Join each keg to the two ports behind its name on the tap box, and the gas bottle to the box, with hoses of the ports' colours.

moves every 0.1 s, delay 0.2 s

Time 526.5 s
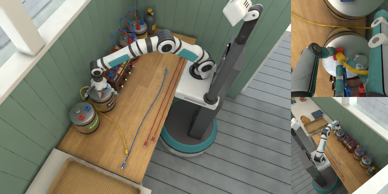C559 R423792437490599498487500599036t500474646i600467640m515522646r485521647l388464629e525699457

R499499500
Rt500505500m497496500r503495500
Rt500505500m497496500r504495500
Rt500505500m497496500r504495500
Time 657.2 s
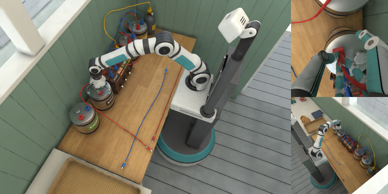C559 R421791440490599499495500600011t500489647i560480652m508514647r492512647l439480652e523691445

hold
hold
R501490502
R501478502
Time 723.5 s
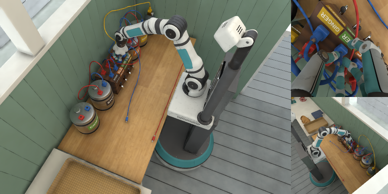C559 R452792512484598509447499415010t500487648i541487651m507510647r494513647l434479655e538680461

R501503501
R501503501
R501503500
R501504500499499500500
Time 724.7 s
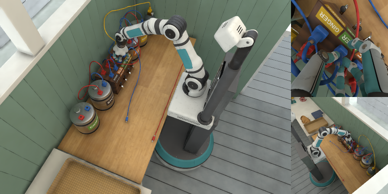C559 R452794512484598508448499415010t500487648i541487651m507510647r494513647l434478655e537680461

hold
R501499500500500500500
hold
hold
hold
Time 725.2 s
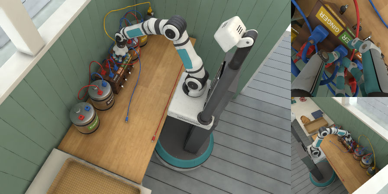C559 R452794512484598509448499415010t500487648i541487651m507510647r494513647l434478655e537680461

hold
R501506500
R501513500
R501520500
R501524500
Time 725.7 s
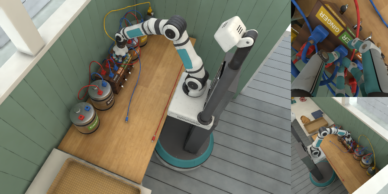C559 R452795512483598509448499415010t500487648i541487651m507510647r494513646l434478655e537681461

R502520501
Ri494502497
R502515501
R502511501i494502496
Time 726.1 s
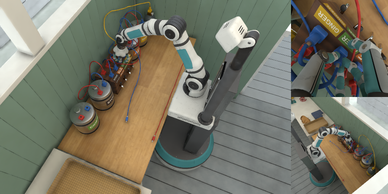C559 R452796512482598510448499414010t500488647i540487651m506510646r493514646l434478655e536681462

R502507501
R502503501
R502503501
R502503501
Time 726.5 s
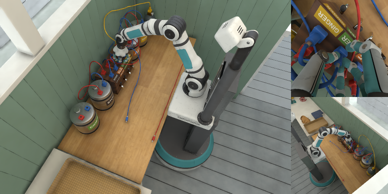C559 R452796512483598509448499414010t500488647i533489647m506510646r493514647l434478655e536681462

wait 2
Rt500510491i502500500m501500497r500500497l490498497
Rt500487498m506508500r494508500l492498498
Rt500487498
Rt500487497m506508500r494507499l496499499
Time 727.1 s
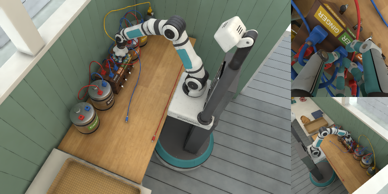C559 R452796512483598509448499415013t500488646i534489647m507512646r493515646l432478655e536681462

Rt500481500m506508499r493507499l500500499
R501499500t500485502m507508500r491509501l501501500
Rt500490503m509510501l504501501
Rr495505501l509503501
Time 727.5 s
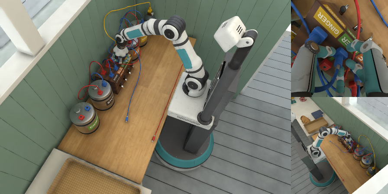C559 R452797513483598509448499415040t500469644i535489647m514521645r486523645l428476654e536681462

Rl509503501
Rt500501501
Rr499500500l508503500
Rl509503500
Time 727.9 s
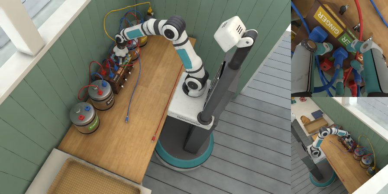C559 R452797513483598509448499415057t500463646i535489647m521529646r479530646l435479654e536681462

Rl510503500
Rl510503499
R501500499l510503499
Rl509502499
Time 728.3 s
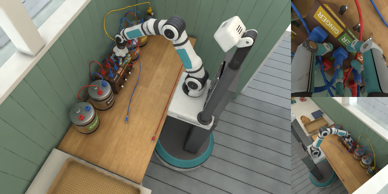C559 R452797513483598509448499415057t500463647i535489647m521529646r479529646l443482654e536681462

Rl509502498
Rl509502498
Rl508503498
Rl508503497
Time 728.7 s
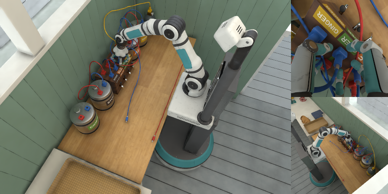C559 R452797512484598509448499415057t500463647i535489647m521529646r479529646l452485652e536681462

Rl508502497
Rl508502497
R501489500l507502497
R501475500
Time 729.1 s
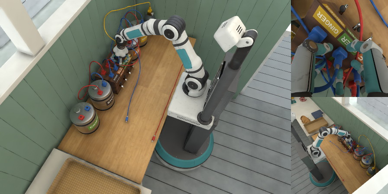C559 R452797512484598509448499415057t500463647i535489647m521529646r479529646l459487650e536681462

R501460500
R502452500
R502451500
R501454500
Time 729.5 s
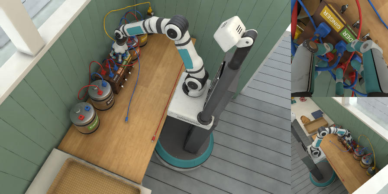C559 R452785512483598509448499414057t500464647i535489647m522529646r479529646l463489647e539679460

R500469501
R501487501
hold
R501500500
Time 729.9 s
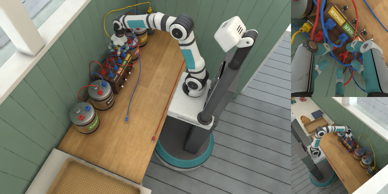C559 R452769512484598509448499415057t500464647i535489647m522529646r479529646l464489647e545675456

R501499500t500502499i519494504l482494504
R501492500t500505499i578474482m498497500r502497500l423474482
R502482499t500509500m495494500r504494500l425475481
R506473491499504500500t500511500m494492500r506491500
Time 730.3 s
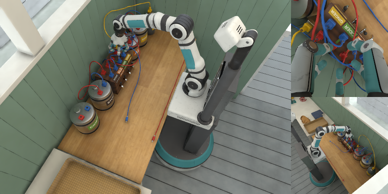C559 R452769512484598508448499415056t500464647i544486650m522529646r479529646l456486650e545675456

R513468479498509501500t500507500i519494486m493491500r506491500
R523477461497515501500t500507497i504499497m496494498r505494498l496499497
R534491444495521500500t500501500i502500498m499500500r501500500l499500498
R539502435494524499500t500502500m499499500r501499500l499500499
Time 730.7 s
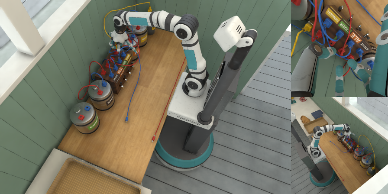C559 R457758503484598508438496422033t500476646i612463630m515520646r485520646l388463630e553671450

R539507432494525499500t500505498i499500500m496495498r503495498l500500499
R537512432493525499500t500520488i499500501m488483490r512484490l504501503
R535516432493524498500t500499501i503499497m500500501r500500501l499500500
R530522432493522498500t500501501i503499497m499499500r501499500l499500500
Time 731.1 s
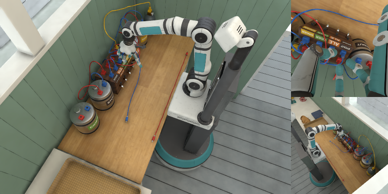C559 R472760475486599506414491449019t500483642i609465633m511515644r489515644l389464630e572667438

R525528432494520497500t500488507i504499496m506508505r494508505l498499498
R517536435495519497500t500494503l499500499
R508544438495517497500
R496552444496515498500
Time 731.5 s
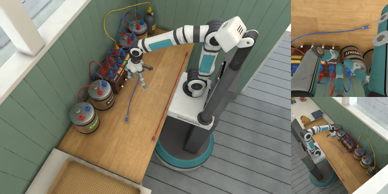C559 R482772446491600502403491478026t500479646i610465632m512517645r488517645l389464631e580667436

R485557451497513498500l498499498
R475560459497512498500
R468560466498512498500
R466558473498511499500l497499497
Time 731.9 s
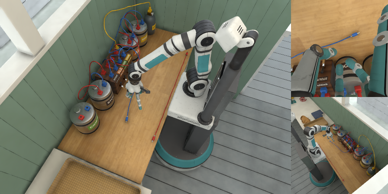C559 R477795425494600500400494499029t500477647i610465632m513518646r487518646l390464632e560668434

R468556478499510499500l497499497
R479549487499507499500
R491541495l497499497
R499525500
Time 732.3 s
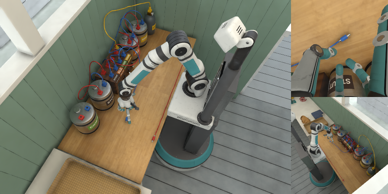C559 R465816416497600500401497512030t500477647i610465632m513518646r487518646l389464631e538676429

R501510501
R501501500
hold
R501500500
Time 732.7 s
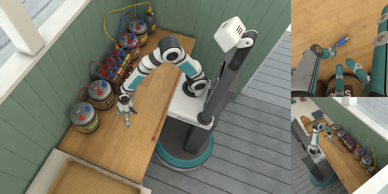C559 R464824415497600500401497514030t500477647i610465632m513518646r487518646l389464631e529682427

R500510499497500500500
R500524496494500500500
R500533496493500499500
R500535497494500499500
R501532498
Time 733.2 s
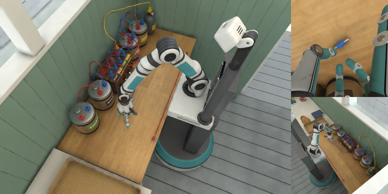C559 R464831414497600494401498514030t500477647i610465632m513518646r487518646l389464631e522687427

R502527500
R502517500
hold
R501500500
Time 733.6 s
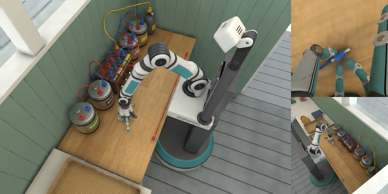C559 R464845413498600490401500514030t500477647i610465632m513518646r487518646l389464631e514694427

Rr500501501
Rr499502501
Rt500504500m498498500r501499501
Rm498497500r502498501
Rt500505500
R501501500499500500500t500505500m498497500r502497500
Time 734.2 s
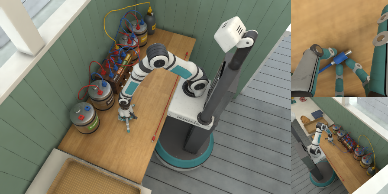C559 R464845413498600490401499514027t500479646i610465632m513518646r487517646l389464631e514694427

Rt500505500m498497500r502497500
Rt500505500m498497500r502498501
Rt500502499m499499499r501500500l499500498
Rt500516489i501499499m491488491r508489492l501500500
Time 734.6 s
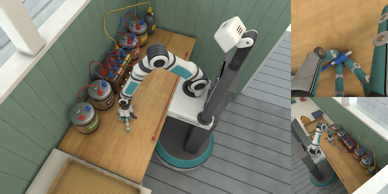C559 R464845413498599490401500514020t500483647i610465632m511515646r489515646l389464631e514694427

Rt500529478i498500501m484478482r515479483l503501503
Rt500534471i495501504m481473476r518475477l505501504
Rt500532473i493502505m483474478l505502504
Ri494502505m485474479r516475479l505502504
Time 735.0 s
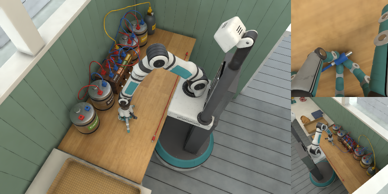C559 R464845413498599490401500514014t500486645i608465634m507514645r492513645l393465635e514694427

R501499501i494502505m486474479l506502504
Ri494502504r515475479l506502504
Ri500500499
R501499500i507498494l503501502
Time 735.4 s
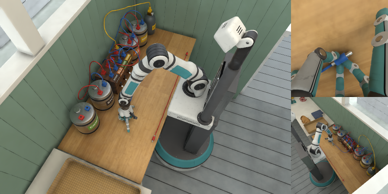C559 R464845413498599490401500514014t500487645i602467638m507514645r492513644l397466637e514694427

Ri510497492l502501501
Ri510497491l501500501
Rl500500501
hold
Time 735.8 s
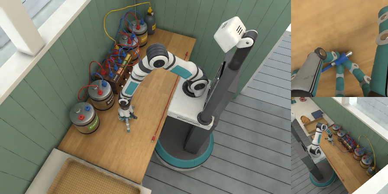C559 R464845413498599490401500514014t500487645i607465634m507514645r492513644l398467638e514694427

Rm487474479
hold
hold
hold
R501490500
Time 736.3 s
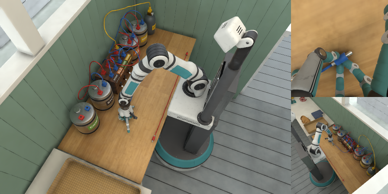C559 R464845413498600490401500514014t500487645i611464630m507514645r492513644l398467638e514694427

R501478500500501501500
R501462500503501501500
R502450499507499502500
R505438493507493504500
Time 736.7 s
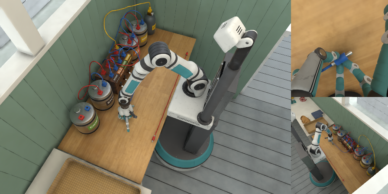C559 R464839413498600491401499515014t500487645i611464630m507514645r492513644l399467640e517691427

R510432487504486506500
R512429481502477508500
R511430479501472509500
R503429480500475511500
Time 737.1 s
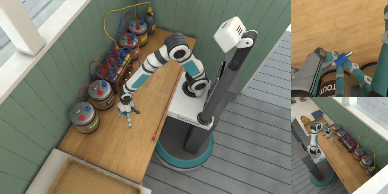C559 R466809408489599497401489495014t500487645i611464630m507514645r492513644l400467640e543674427

R494430484500479512500
R486437490502476514500
R480447495504470516500
R478458500507466517500
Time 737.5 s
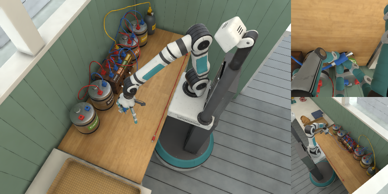C559 R464780401473596493413473460014t500487645i611464630m507514645r492513644l400467640e564668432

R478466502510466516500
R480473503513467516500
R481477504514467517500
R482479506516468517500
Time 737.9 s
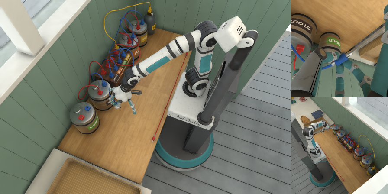C559 R455766401458590488445464425014t500487645i611464630m507514645r492513644l400467640e570667434

R481481507517469517500
R479482507519471518500
R476482508519474521500
R466479513514483527500
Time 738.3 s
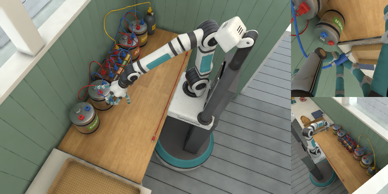C559 R445757403441580486499482402014t500487645i611464630m507514645r492513644l400467640e573667435

R456478517507493531500
R453492516501500529500
R454509514499503525500
R460529511500505517500
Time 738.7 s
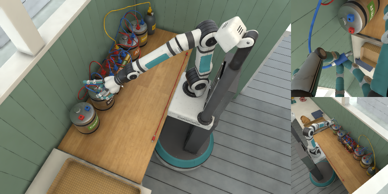C559 R430749408419557485518499402014t500487645i611464630m507514645r492513644l400467640e571667435

R467547504501505508500
R474551499501504503500
R480545498500503501500
R486533499
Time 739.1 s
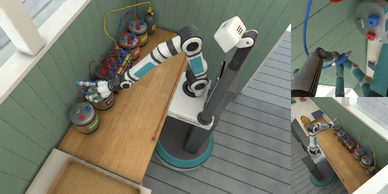C559 R412765411409540491512503401014t500487645i611464630m507514645r492513644l400467640e545673430

R490524499
R495514500
R499506500
hold
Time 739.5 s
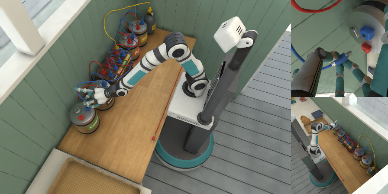C559 R406777410409540492510503401014t500487645i611464630m507514645r492513644l400467640e534678428

hold
hold
hold
R501498501
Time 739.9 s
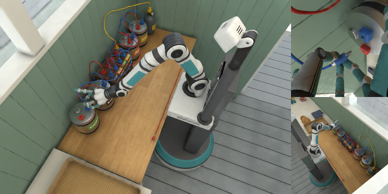C559 R406777410409540492510503401014t500487645i611464630m507514645r492513644l400467640e534679428

hold
hold
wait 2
R500508500500503507500
R498517499501506515500
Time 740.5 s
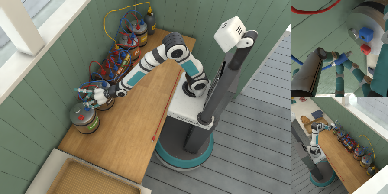C559 R406777410409540492510503401014t500487645i611464630m507514645r492513644l400467640e534679428

R497525498501508518500
R497524499501509518500
R500517500501506513500
R502509500
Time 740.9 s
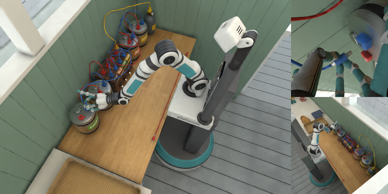C559 R404785410402518502499505400014t500487645i611464630m507514645r492513644l400467640e521689422

R502504501
R501505501
R501505501
R501504500
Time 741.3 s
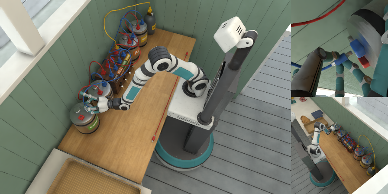C559 R404788410401513504497506400014t500487645i611464630m507514645r492513644l400467640e517692421

R502503500
R501503501
R501502501
hold
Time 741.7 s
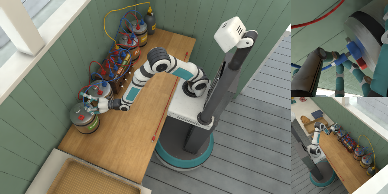C559 R404790410401513504497506400014t500487645i611464630m507514645r492513644l400467640e515694420

hold
R502503501499500500500
R502504501498500501500
R502505501498500502500
